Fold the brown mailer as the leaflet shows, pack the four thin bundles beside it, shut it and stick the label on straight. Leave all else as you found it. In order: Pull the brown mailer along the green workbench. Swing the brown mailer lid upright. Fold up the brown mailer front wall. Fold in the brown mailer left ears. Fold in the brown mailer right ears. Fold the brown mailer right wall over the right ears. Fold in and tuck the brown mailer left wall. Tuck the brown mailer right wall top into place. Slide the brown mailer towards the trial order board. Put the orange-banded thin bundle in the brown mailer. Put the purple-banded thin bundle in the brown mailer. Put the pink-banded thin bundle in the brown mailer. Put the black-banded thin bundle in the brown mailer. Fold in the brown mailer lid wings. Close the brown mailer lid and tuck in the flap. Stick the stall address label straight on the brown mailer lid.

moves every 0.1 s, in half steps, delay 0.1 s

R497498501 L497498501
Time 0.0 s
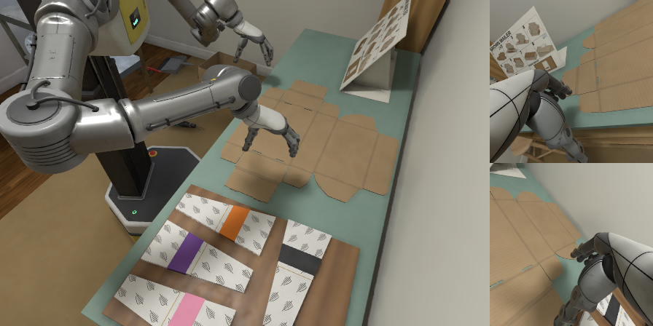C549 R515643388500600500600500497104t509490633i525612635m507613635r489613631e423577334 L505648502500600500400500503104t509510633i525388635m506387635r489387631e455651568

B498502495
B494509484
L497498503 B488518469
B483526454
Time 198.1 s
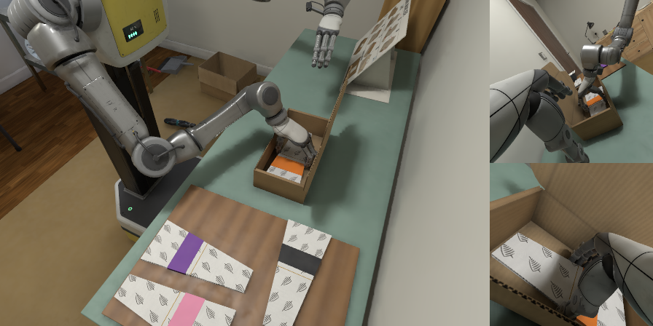C549 R538676411500600500591500458080t511503634i525597636m506601635r489602631e438643379 L559630472489591459525542587104t509511633i525389635m506387634r489386631e512609574

Rt503546492
Rt503546493
Rt503546493r500491501
Rt502547493
Rt501536496i499481499m500488499r500494501
Rt500512500i500494500m500496500r500498500
Rt500499500i500501500m500501500r500500499
Rr500501500
Ri500501500m500501500r500501500
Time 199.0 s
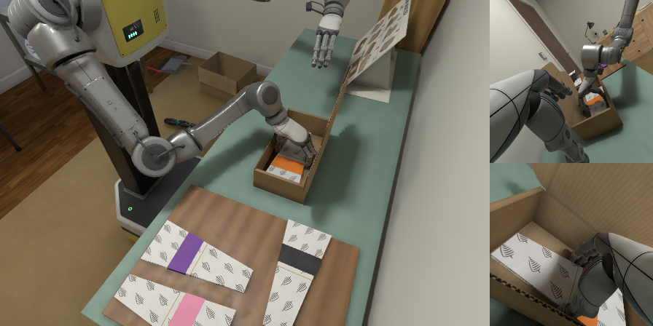C549 R538676412500600500591500458084t510500634i525598636m506602635r489603631e438643379 L558630472489591459525542587104t509511633i525389635m506387634r489386631e512609574

Rt500501500i500501500m500501500r500502500
Rt500499500i500503500m500504500r500503500
Rt499495500i500506500m500506500r500505500
Rt499496500i500505500m500506500r500503500
Rt500499500i500502500r501500500
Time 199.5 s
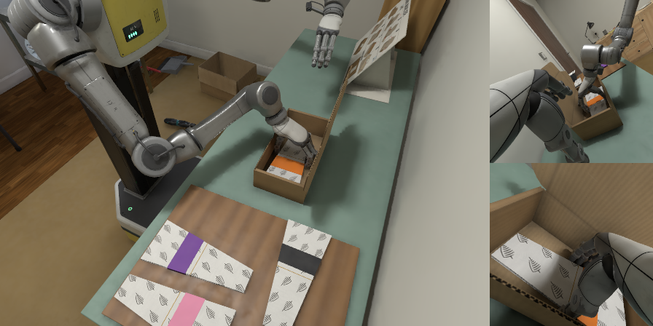C549 R538676412500600500591500458092t510497634i525603636m506607635r488608631e438643379 L558630472489591459525542587104t509511633i525389635m506387634r489386631e512609574

Rt500502500m500502501r500498500
Rr500497500
R498494499m500500501
R498472499e513488492
R498444499m500498500e520480490
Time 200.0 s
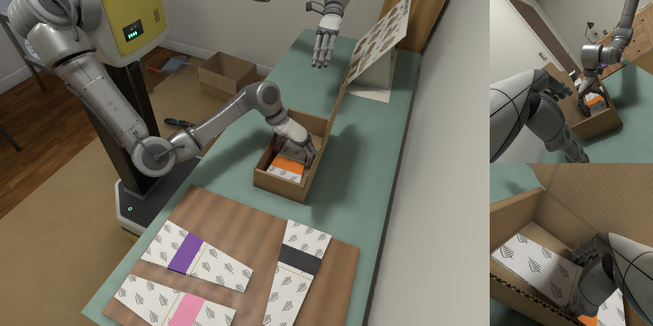C549 R538676412500600500591500458093t510498634i525604636m506610636r489605631e438643379 L558630472489591459525542587104t509511633i525389635m506387634r489386631e512609574

R498432499m500497500e523478493
R495432494m500496499
R484436465500498500500m500496500
R472442435500496500500t500498500i500503500m500500499r500502500
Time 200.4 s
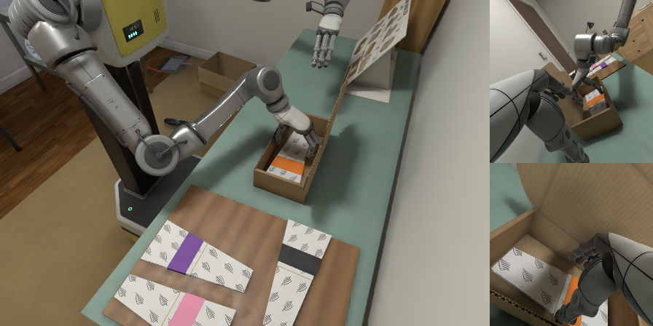C549 R538663411500600500591500458091t510498634i525604636m506606636r489605631e442639377 L558630472489591459525542587104t509511633i525389635m506387634r489386631e512609574

R467454420499490502500t499494500i500506500m500505500r500506500
R463466419499482502500t499491499i500509499m500509500r500509500e460478429
R461478418500474500500t499493498i500507498m500508499r500508499e447476422
R459486418500470500500e436476425
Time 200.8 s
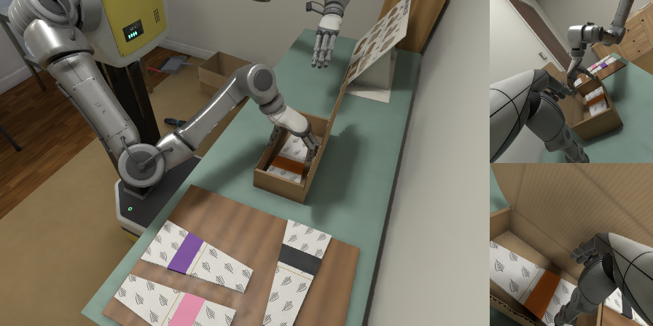C549 R531653396500600500594500466102t509492633i525611635m506610635r489611631e435635364 L558630472489591459525542587104t509511633i525389635m506387634r489386631e512609574

R456492419502468501500t500498499e432472430
R456496419502466501500
R457496417500464500500
R457498417500464500500
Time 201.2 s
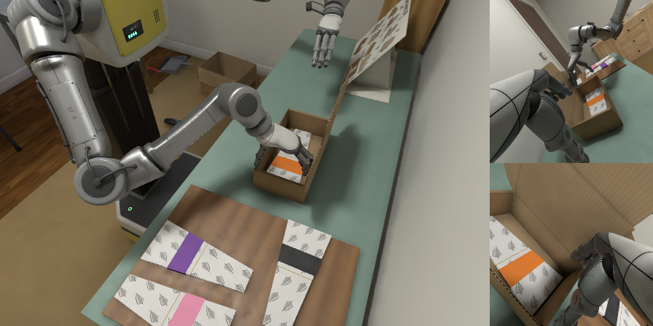C549 R522651378500600500600500490104t509488632i525610636m506615634r489615630e419629348 L558630472489591459525542587104t509511633i525389635m506387634r489386631e512609574

R457498417502464501500
R457498417502466501500
R456496421502466501500
R451498428502464501500
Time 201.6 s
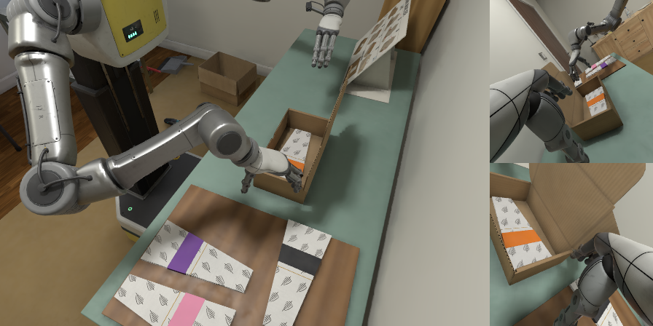C549 R513651360500600500598500518104t509488632i525610636m506615634r489615630e404619336 L558630472489591459525542587104t509511633i525389635m506387634r489386631e512609574

R446500439500464500500
R442498450500466500500
R440500458502466501500
R437502461502464501500
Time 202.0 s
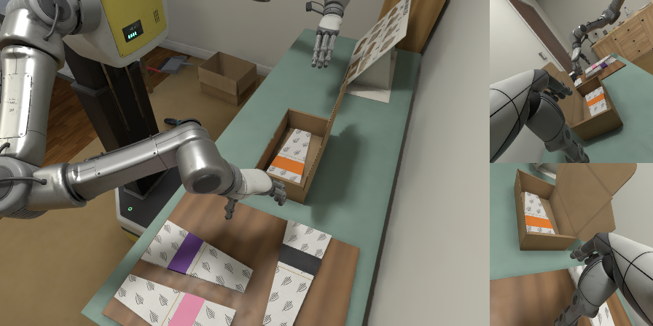C549 R502650347501600499590500544104t509488632i525610636m506615634r489615630e392608329 L558630472489591459525542587104t509511633i525389635m506387634r489386631e512609574

R436502463499464502500
R436502463499466502500
R436502463501466503500
R434502462501464503500
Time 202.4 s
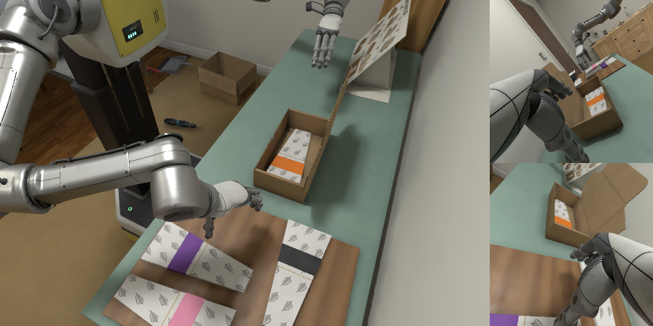C549 R488651338501600499575500566104t509488632i525610636m506615634r489615630e383601326 L558630472489591459525542587104t509511633i525389635m506387634r489386631e512609574

R434502462501464503500
R436502463501464503500
R436502463499464504500
R441504467499468504500
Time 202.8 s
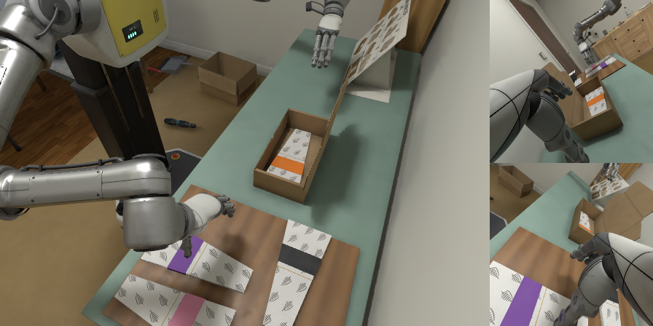C549 R474651330501600500554499584104t509488632i525610636m506615634r489615630e378597325 L558630472489591459525542587104t509511633i525389635m506387634r489386631e512609574

R462502480501480503500
R485500493
hold
hold
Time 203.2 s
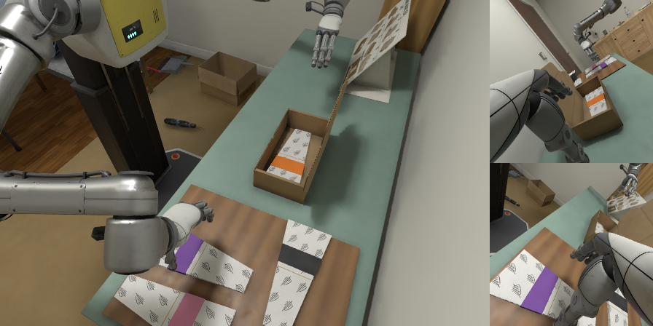C549 R466651325501600501540499592104t509488632i525610636m506615634r489615630e376595325 L558630472489591459525542587104t509511633i525389635m506387634r489386631e512609574

hold
hold
L497498501
R499500504
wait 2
